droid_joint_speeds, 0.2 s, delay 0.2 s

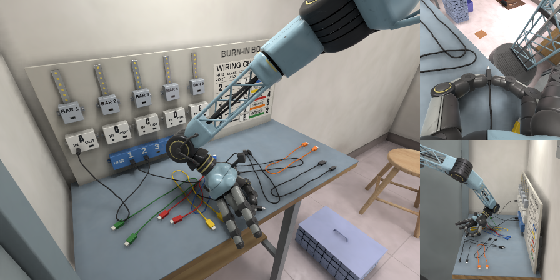R joints 2 102 48 74 107 -95 97, 532 161 10, -47 -62 -63, -86 50 14, 6, tips 0 -17 158, 30 125 157, 0 13 161, -30 125 157. Torso joints 773. Camera 146 392 505, 83 -22 -51, -27 -96 -3

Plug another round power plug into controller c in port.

[0.00, 0.00, 0.00, 0.00, 0.00, 0.00, 0.00, 1.00, 0.000, 0.074, -0.051, 0.000, -0.031, 0.026, 0.000, -0.099, -0.092, 0.000, -0.034, 0.028, 0.000]
